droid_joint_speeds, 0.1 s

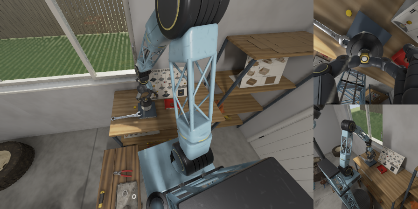R joints -3 20 6 123 -2 37 82, 575 79 186, 0 1 -100, 33 -94 -1, 16, tips 0 -23 158, 30 95 176, 0 16 161, -30 98 176. Torso joints 531. Camera 10 179 855, 57 -20 -80, -33 -94 0

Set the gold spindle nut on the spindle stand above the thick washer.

[0.00, 0.00, 0.00, 0.00, 0.00, 0.00, 0.00, 0.87, 0.000, -0.013, -0.002, 0.000, 0.000, 0.000, 0.000, 0.010, 0.001, 0.000, 0.000, 0.000, 0.000]
